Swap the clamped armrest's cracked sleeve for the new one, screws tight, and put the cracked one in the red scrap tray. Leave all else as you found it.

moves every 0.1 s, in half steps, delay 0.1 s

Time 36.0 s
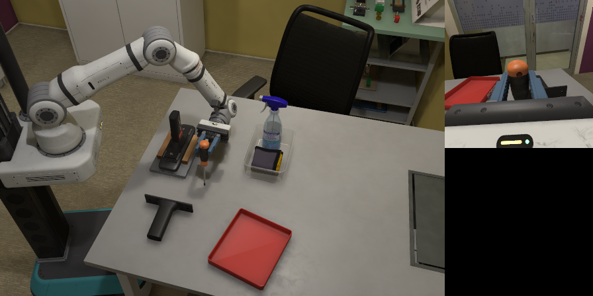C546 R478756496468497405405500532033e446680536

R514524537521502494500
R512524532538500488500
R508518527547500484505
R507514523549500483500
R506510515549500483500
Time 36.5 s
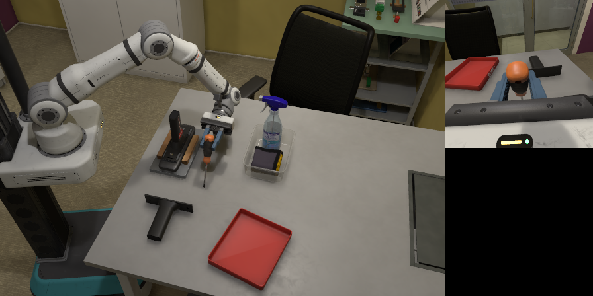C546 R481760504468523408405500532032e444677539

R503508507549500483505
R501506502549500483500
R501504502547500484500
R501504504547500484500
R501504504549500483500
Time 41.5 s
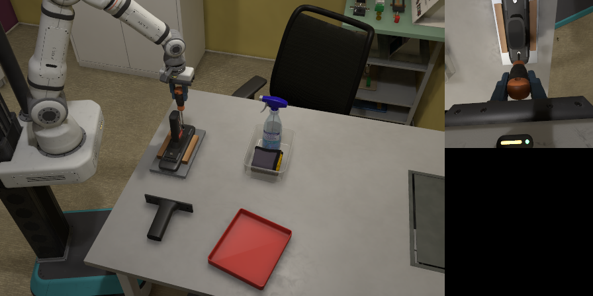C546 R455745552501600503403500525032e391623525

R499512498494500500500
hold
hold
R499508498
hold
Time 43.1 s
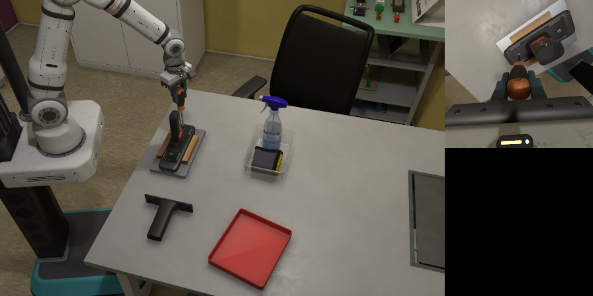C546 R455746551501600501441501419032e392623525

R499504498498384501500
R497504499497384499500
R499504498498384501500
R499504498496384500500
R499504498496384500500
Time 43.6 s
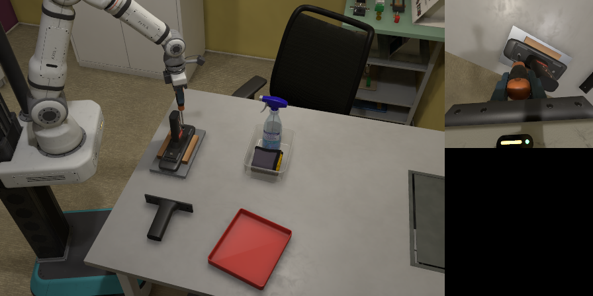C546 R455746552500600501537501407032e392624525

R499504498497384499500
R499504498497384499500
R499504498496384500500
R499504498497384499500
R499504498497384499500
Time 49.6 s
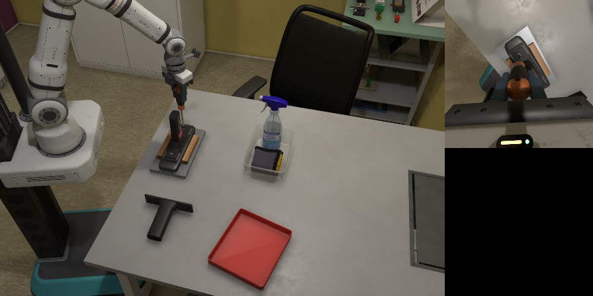C546 R455746552500600500579500438032e392624526

R500504500499384498500
R500504500499384498500
R500504500499384498500
R500506500499386498500
R500506500500386500500
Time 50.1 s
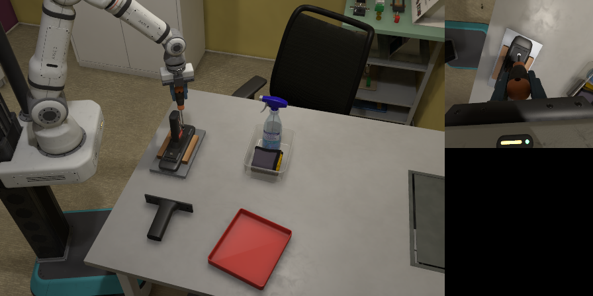C546 R455746552500600500594500533032e392624526

R500506500500384500500
R500506500500384500500
R500506500499386498500
R500506500500408500500
R500506500500450500500
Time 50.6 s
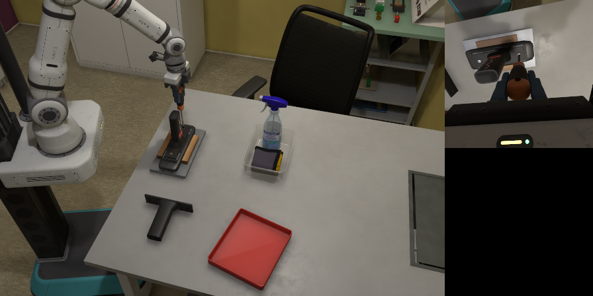C546 R455746552500600500525500597032e392624526

hold
R500506500
hold
R500504500
R500496500
R500488500502506499500
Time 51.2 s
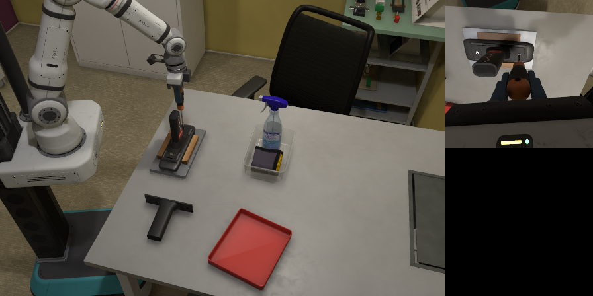C546 R455746552500600500513500599032e392624526

R500486500502544499500
R500492500500584500500
R500498500500608500500
R500500500500612500500
R500498500500612500500
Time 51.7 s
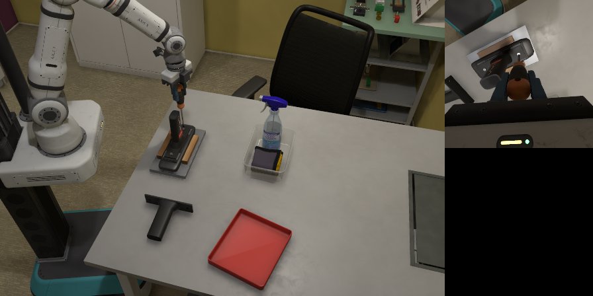C546 R455744552500600500566500575032e391623525

R500498500501612502500
R500500500501612502500
R500500500500614500500
R498500501500614500500
R498498501502612499500
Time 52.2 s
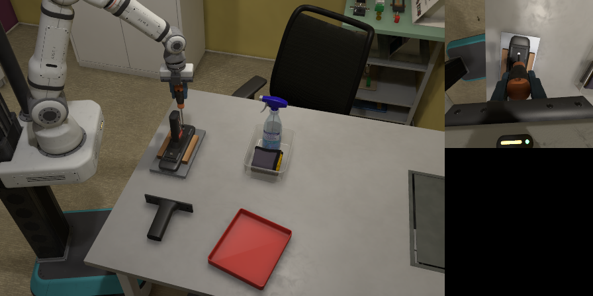C546 R455744552500600500599500486032e391623525

R500498500502612499500
R500498500500614500500
R501500502501614502500
R500500500501612502500
R501500497502612499500
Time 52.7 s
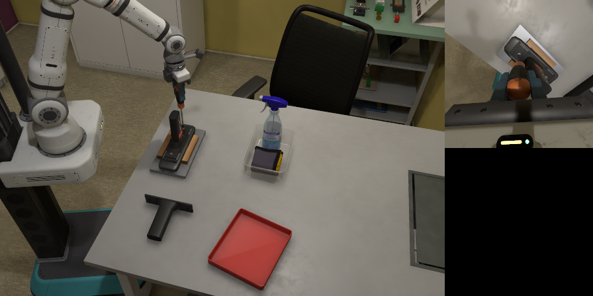C546 R455744552500600500543500410032e391623525

R500500500502612499500
R500500500500614500500
R500498500501614502500
R500498500500614500500
R500498500502612499500
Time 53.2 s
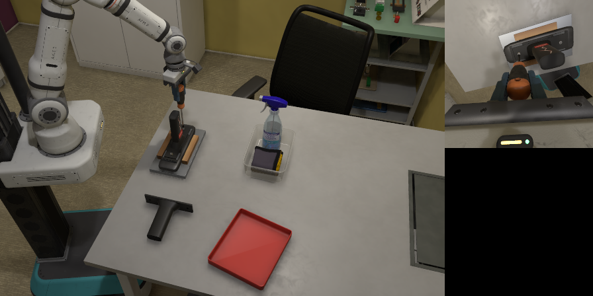C546 R455744552500600500448500415032e391623525

R500500500502612499500
R499500498500612500500
R499500498501614502500
R500500500500606500500
R500508500500570500500
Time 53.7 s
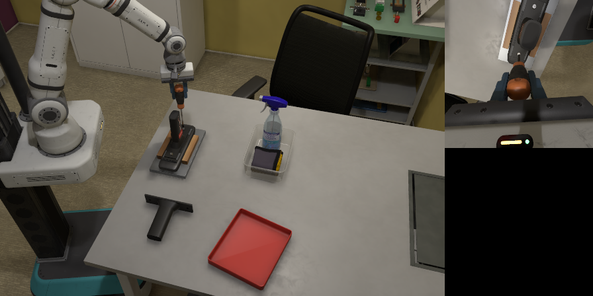C546 R455744552500600500400500497032e391623525

R500516500500520500500
R500514500500460500500
R500506500500416500500
R500504500499392498500
R500504500500386500500
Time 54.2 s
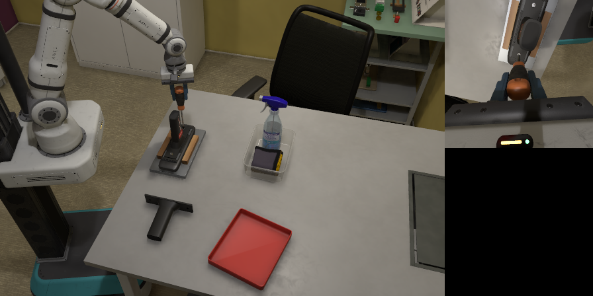C546 R455746552500600500402500480032e392624526

R500504500500384500500
R500504500499386498500
R500504500499386498500
R500504500499384498500
R500504500500384500500
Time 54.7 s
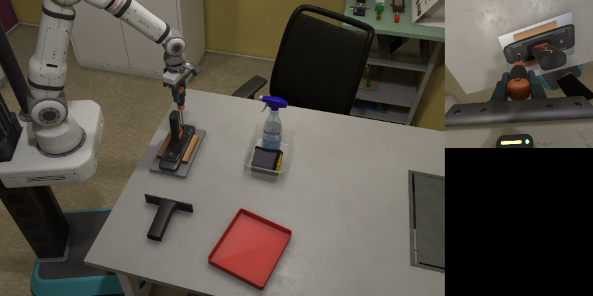C546 R455746552500600500463500407032e392624526

R500504500499386498500
R500504500499386498500
R500504500499384498500
R500504500499384498500
R501504502499384498500
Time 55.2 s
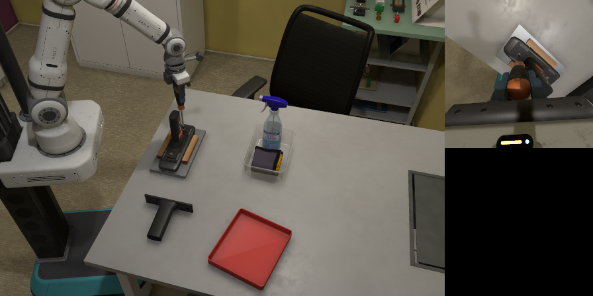C546 R455746552500600500558500418032e392624525

R501504502499386498500
R500504500499386498500
R500504500499384498500
R500504500500384500500
R500504500500384500500
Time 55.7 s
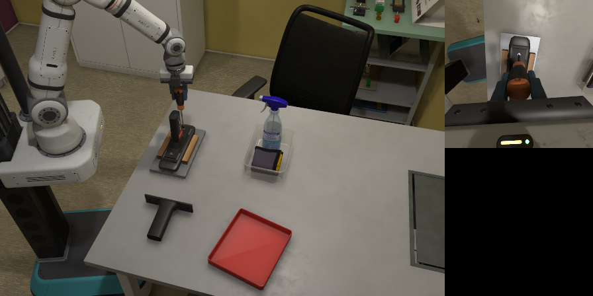C546 R455746552500600500600500504032e392624525

R500506500500386500500
R500506500499386498500
R500506500499386498500
R500506500500384500500
R500506500500392500500
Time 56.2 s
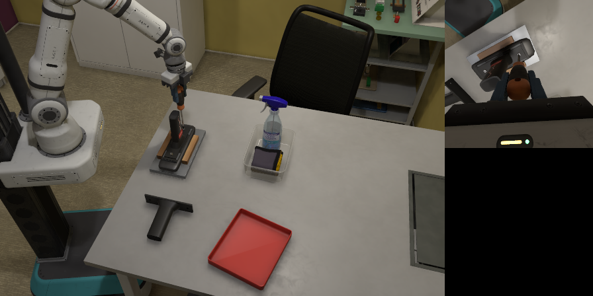C546 R455746552500600500552500585032e392624526

R500506500500428500500
hold
hold
hold
R500496500
R500488500500506500500
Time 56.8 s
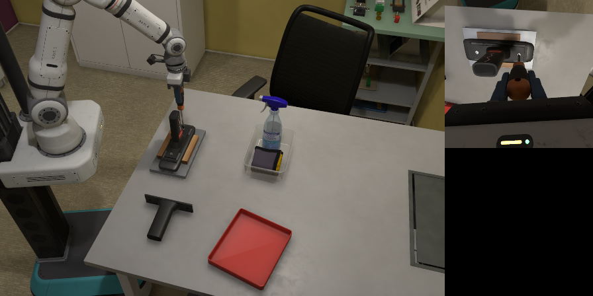C546 R455746552500600500513500599032e392624526

R500486500500542500500
R498492501500584500500
R498498501500608500500
R500500500500612500500
R500498500502612499500
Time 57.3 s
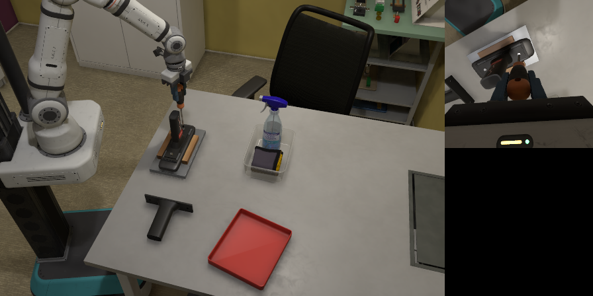C546 R455744552500600500566500576032e391623525

R500498500502612499500
R498498501501614502500
R498500501501614502500
R500500500500612500500
R500500500500612500500
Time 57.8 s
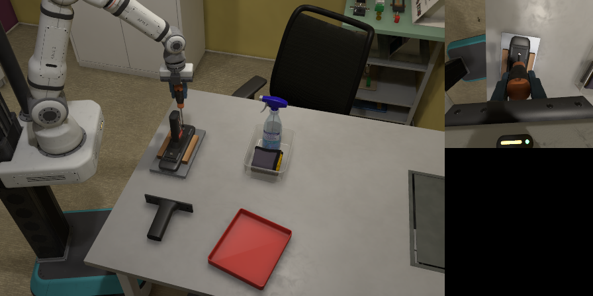C546 R455744552500600500599500486032e391623525

R500498500500612500500
R500500500501614502500
R500500500503614501500
R500500500502614499500
R500498500500612500500
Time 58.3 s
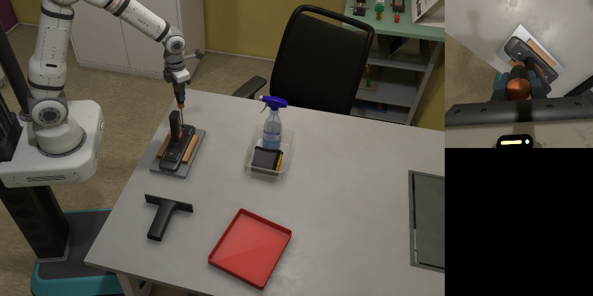C546 R455744552500600500543500410032e391623525

R500498500500612500500
R500500500500612500500
R500500500500614500500
R500498500503614501500
R500498500503612501500
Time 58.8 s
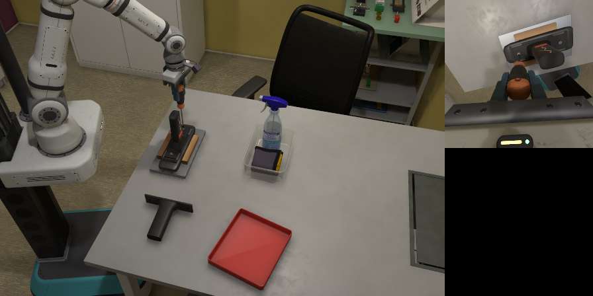C546 R455744552500600500448500415032e391623525

R500500500502612499500
R500500500500612500500
R500500500500614500500
R500500500500606500500
R500508500500570500500
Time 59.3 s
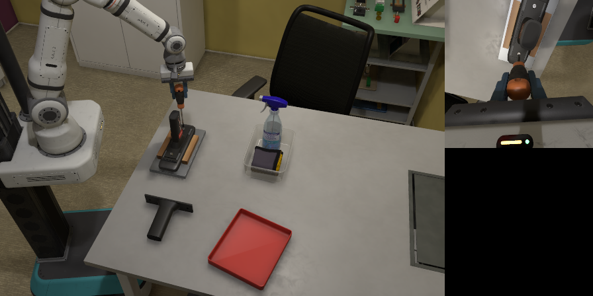C546 R455744552500600500400500497032e391623525

R500516500500522500500
R502514499500460500500
R500506500500414500500
R500504500499392498500
R500504500499386498500
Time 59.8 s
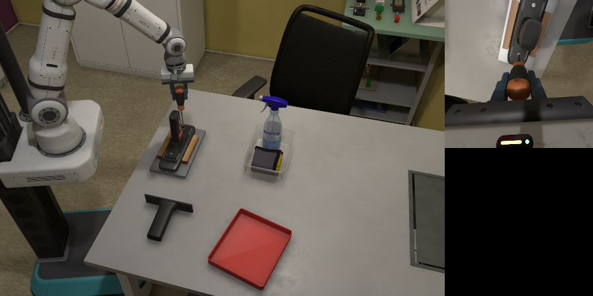C546 R455746552500600500402500480032e392624526

R501504502500384500500
R501504502500384500500
R500504500499386498500
R498504501499386498500
R500504500500384500500
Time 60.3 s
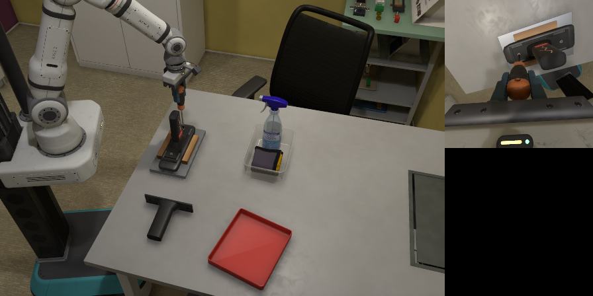C546 R455745552500600500463500407032e392624526

R500504500500384500500
R500504500500386500500
R500504500499386498500
R500504500500384500500
R500504500500384500500
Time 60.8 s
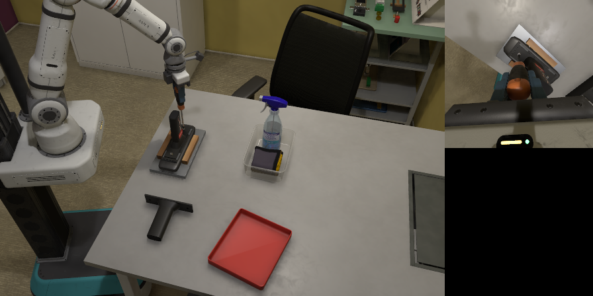C546 R455745552500600500557500418032e392624526

R500504500500386500500
R500504500499386498500
R500504500499384498500
R500506500500384500500
R500506500500384500500
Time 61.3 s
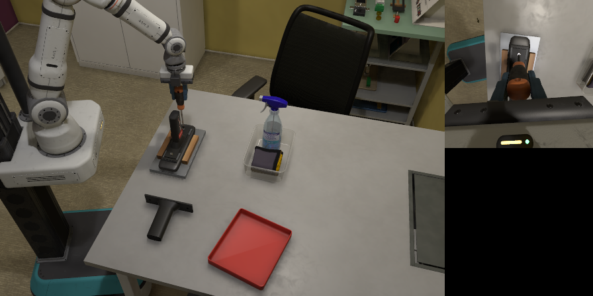C546 R455745552500600500600500504032e392624525

R500506500500386500500
R500506500500386500500
R500506500500384500500
R500506500500384500500
R500506500500392500500
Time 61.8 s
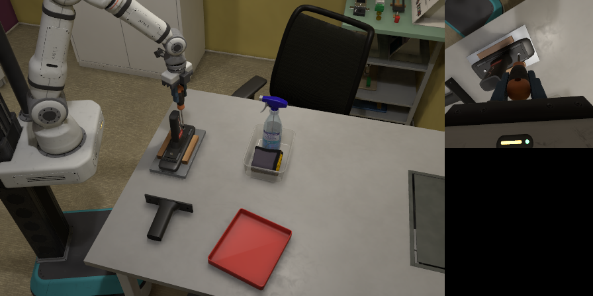C546 R455745552500600500551500586032e392624526

R500506500500430500500
R500506500500470500500
hold
hold
R500496500
R500488500500506500500
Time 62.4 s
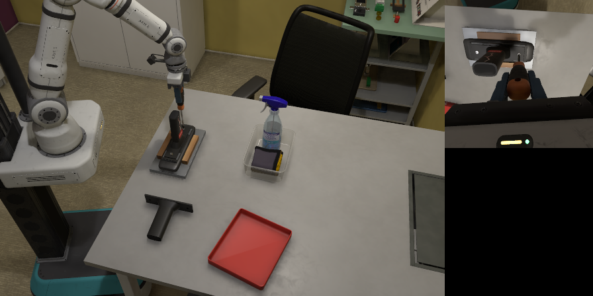C546 R455745552500600500513500599032e392624526

R500486500500542500500
R498492501500584500500
R498498501500608500500
R500498500500612500500
R499498498502612499500
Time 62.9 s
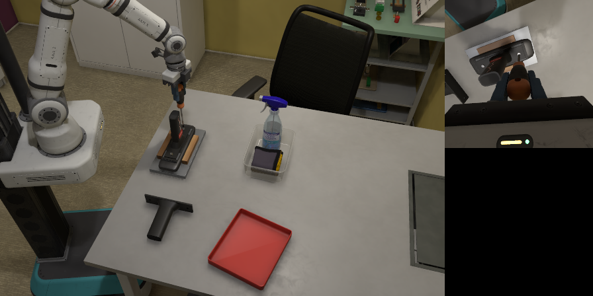C546 R455744552500600500558500582032e391623525

R499498498502612499500
R497500499500614500500
R498500501501614502500
R498500501501612502500
R500500500501612502500
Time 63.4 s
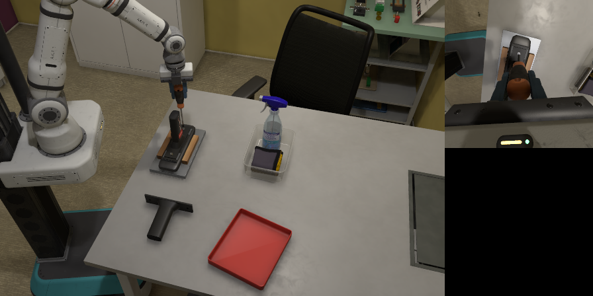C546 R455744552500600500600500496032e390623525

R500498500500612500500
R501498502500614500500
R498498501500614500500
R498500501502614499500
R500500500502612499500
